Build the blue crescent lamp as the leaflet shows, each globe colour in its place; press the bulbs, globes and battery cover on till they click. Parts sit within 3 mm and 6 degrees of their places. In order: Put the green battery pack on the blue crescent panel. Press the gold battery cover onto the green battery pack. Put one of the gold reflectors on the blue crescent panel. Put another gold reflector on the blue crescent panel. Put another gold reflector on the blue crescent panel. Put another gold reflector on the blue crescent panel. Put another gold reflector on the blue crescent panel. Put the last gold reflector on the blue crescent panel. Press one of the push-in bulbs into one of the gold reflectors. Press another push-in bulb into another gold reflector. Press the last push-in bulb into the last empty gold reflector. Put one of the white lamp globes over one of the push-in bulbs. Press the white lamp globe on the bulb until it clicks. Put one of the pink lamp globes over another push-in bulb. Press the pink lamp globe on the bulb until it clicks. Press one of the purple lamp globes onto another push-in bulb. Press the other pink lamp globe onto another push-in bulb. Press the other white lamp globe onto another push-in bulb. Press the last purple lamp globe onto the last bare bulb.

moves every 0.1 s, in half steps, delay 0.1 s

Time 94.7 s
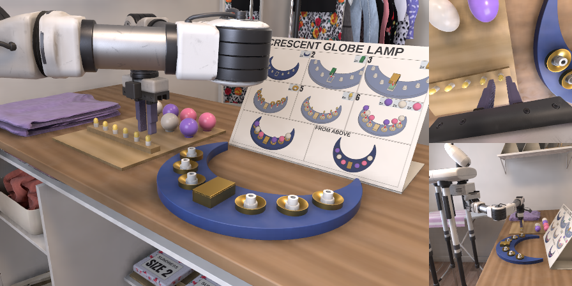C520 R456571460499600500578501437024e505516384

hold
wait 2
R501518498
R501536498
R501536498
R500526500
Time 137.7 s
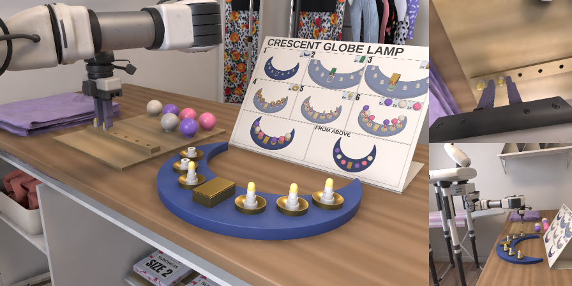C520 R422577488499600500577501436024e488509426

R501506498
R500502500
hold
R500500500500500500476
R500500500
hold
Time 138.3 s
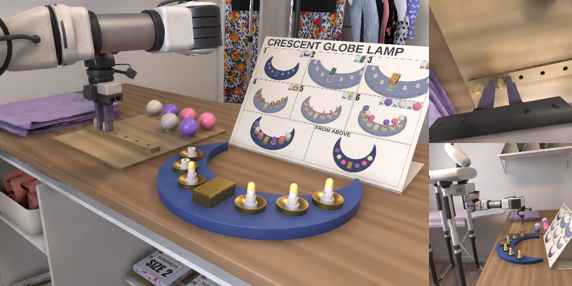C520 R422579488499600500577501436024e488510426

hold
hold
hold
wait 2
R500476500
R501450498
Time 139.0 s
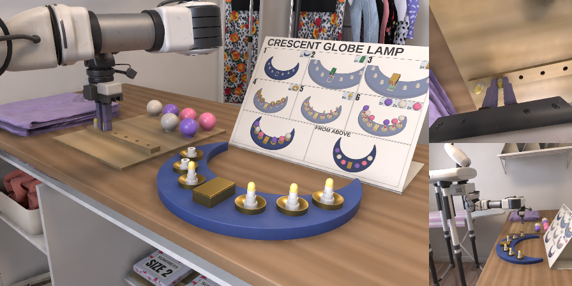C520 R422578488499600500577501436012e488510426

R509424490
R520412479
R541426457
R557450437e541480424
R568472425e545494409
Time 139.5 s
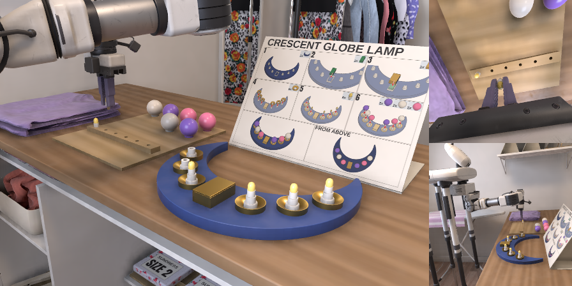C520 R429559481499600501577501436012e492500419

R571488422e544500398
R574498419e537504394
R574500419
R573500420
R571500420
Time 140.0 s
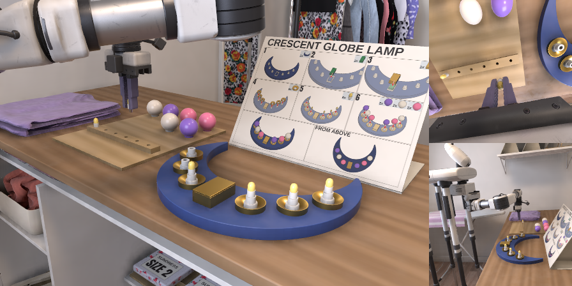C520 R448557460499600501577501437012e503500391

R571500420
R571500420e499514380
R573500420e491518381
R573504420
R568510423
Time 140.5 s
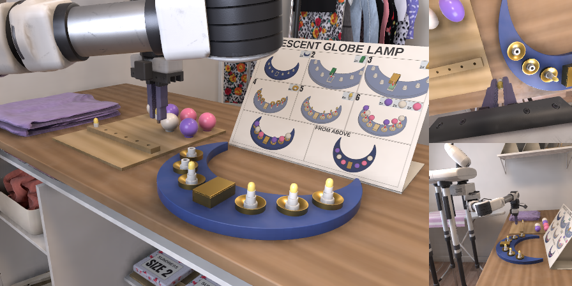C520 R468557439499600501577501436012e504503359

R563516430
R550530445
R535542462
R518546480
R506540493
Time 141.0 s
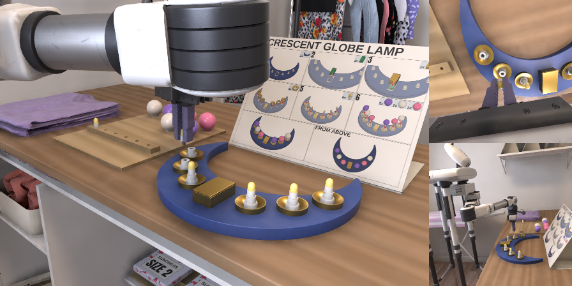C520 R481564424499600501577501436012e498508336

R501528498
R500518500
hold
hold
hold
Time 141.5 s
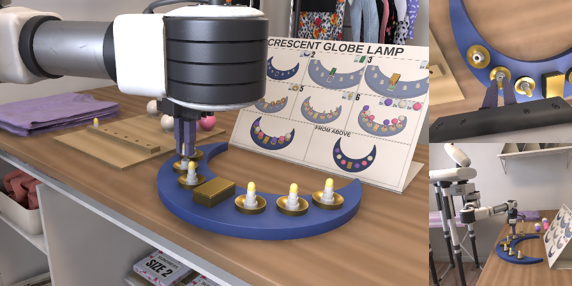C520 R482570424500600501577501436012e498512335

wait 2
R498502499
R498504499
R498510499500498500500
R500514500e499514502
R500516500
R500518500
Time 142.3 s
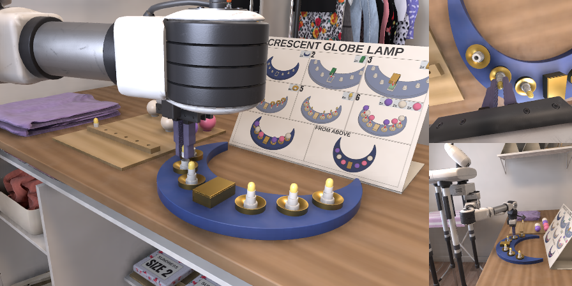C520 R481571424500600501578501437012e498513335

R500516500
R500516500
hold
hold
R498510499
R498504499
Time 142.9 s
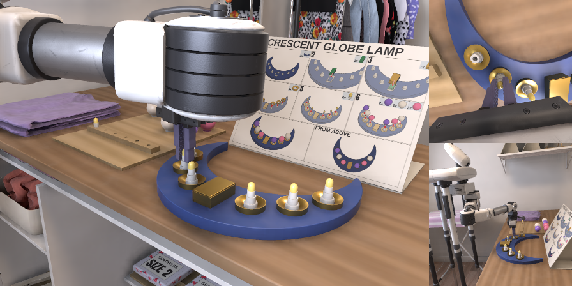C520 R481573424500600501578501437012e498514335

R498502499
hold
hold
R500502500500500500512
hold
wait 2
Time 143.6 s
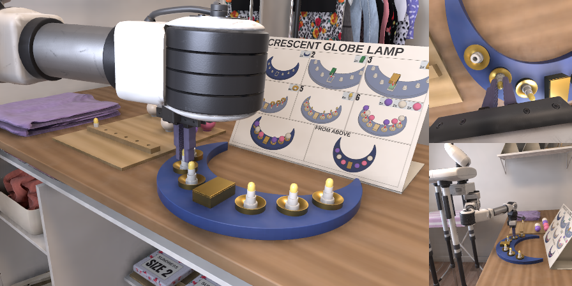C520 R481573424500600501578501437012e498514335

hold
hold
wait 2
R500476500
R497450503
R488430513
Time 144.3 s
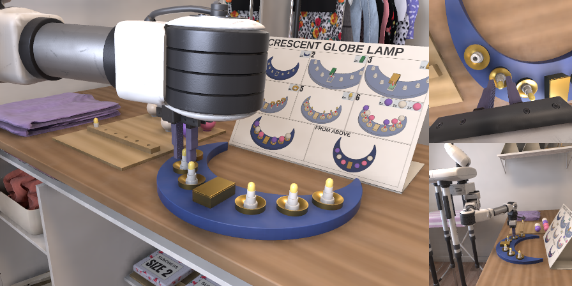C520 R481572424500600501578501437024e498513335

R476422529
R456440548
R436468568
R427488578
R427494580
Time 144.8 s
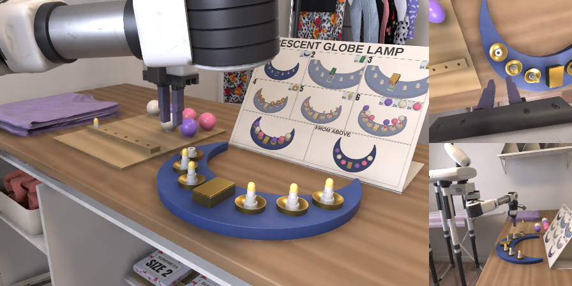C520 R472556433500600501578500437024e502503348

R427498578
R427500578e505498619
R429502578e497500617
R429500578
R427500578
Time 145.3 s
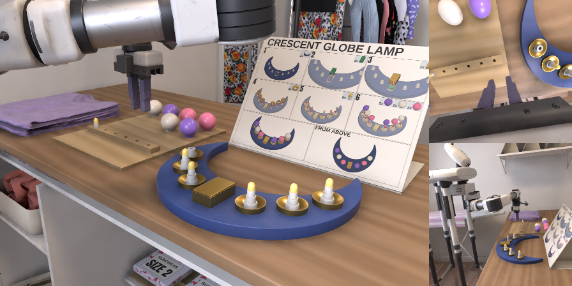C520 R453555454500600500578500437024e505500381

R425500579
R427500580
R429500578
R430502576
R428506576
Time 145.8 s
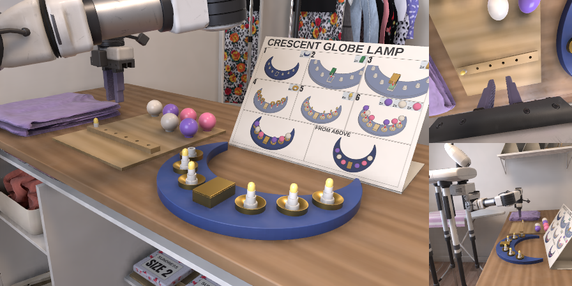C520 R433555475499600500578500437024e496498411

R433518573
R439530564
R454542548
R470550533
R487550517
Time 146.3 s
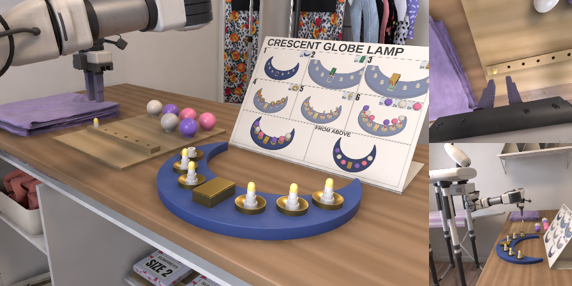C520 R416561492499600500578500437024e483500432

R494542507
R500528500
R500516500
R500508500
hold
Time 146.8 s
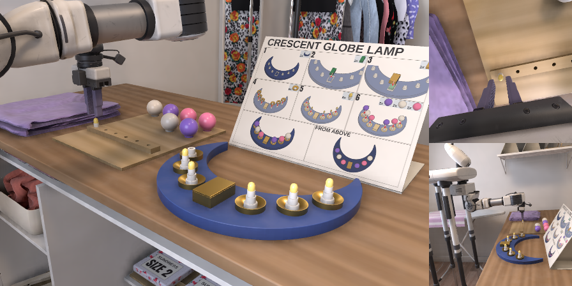C520 R414571495499600500578501437024e481505434

hold
hold
hold
R500518500e505518497
R502536499
R502538501
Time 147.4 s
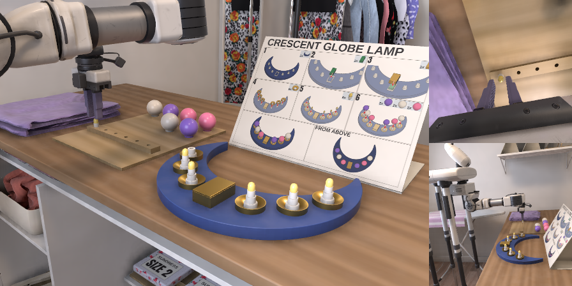C520 R414574495499600500578501437024e481506434

R500526500
R500514500
R500506500499500502500
R500502500
hold
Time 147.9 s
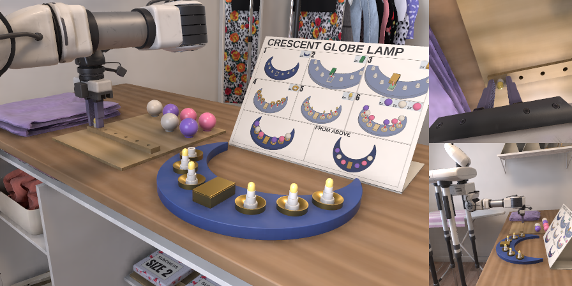C520 R414579495498600500578501437024e481510435

R500500500500500500476
R500500500
hold
hold
hold
hold
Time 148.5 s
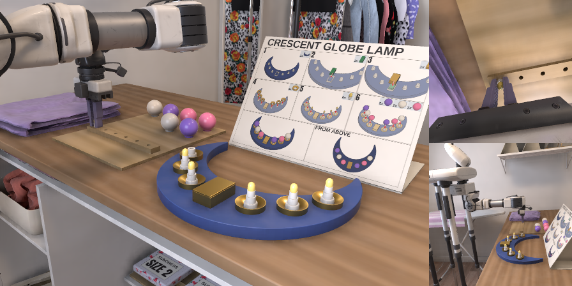C520 R414579495498600500578501437012e481510435

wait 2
R500476500
R501450498
R510424492
R524412480
R547424463
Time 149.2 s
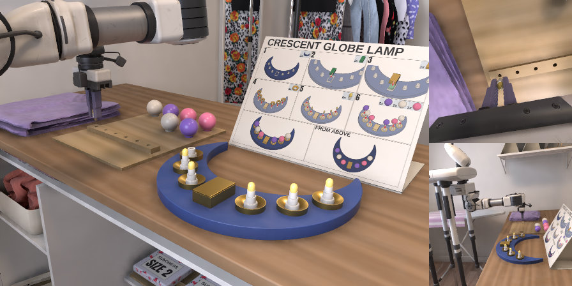C520 R415569494498600500578501437012e482505433

R569448446
R581474437
R584488434e554500407
R585496432e549506403
R585500432e544506398
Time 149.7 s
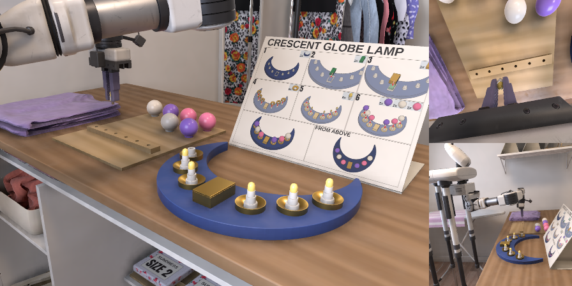C520 R433557480498600501578502437012e495499414

R585500432e536504398
R585500432e528506398
R585500432e523508392
R587502432
R587502432
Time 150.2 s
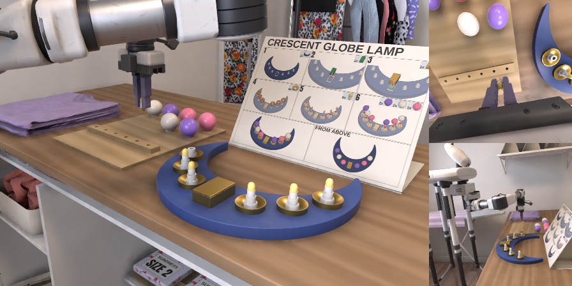C520 R456557462499600501578502437012e504500386

R585504432
R582508435
R574516439
R558530454
R540542467e494526455
